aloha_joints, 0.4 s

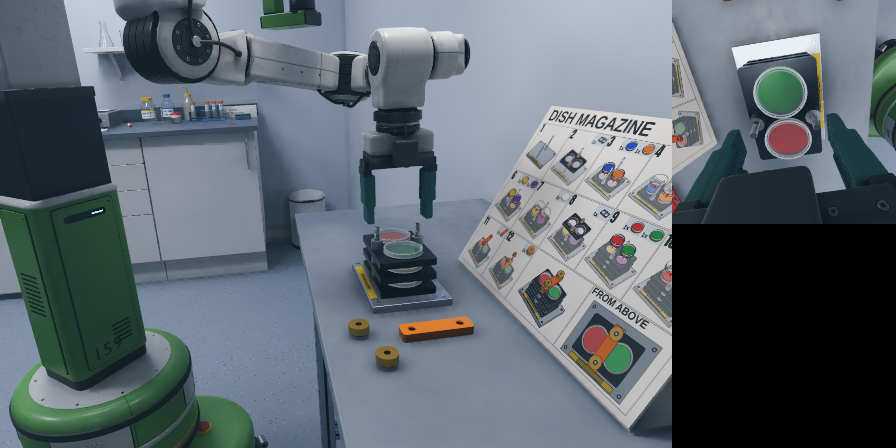R joints -78 80 89 123 -82 -95 5, 658 102 126, 0 0 -100, -76 -65 0, 80. Torso joints 403. Base. Camera 922 -524 333, -49 81 -31, 86 50 -4
[-1.366, 1.403, 1.561, 2.146, -1.433, -1.665, 0.088, 0.86, 0.403, 0.000, 0.000, 0.000]

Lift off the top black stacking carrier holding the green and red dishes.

[-1.371, 1.398, 1.575, 2.142, -1.426, -1.661, 0.128, 0.99, 0.403, 0.000, 0.000, 0.000]
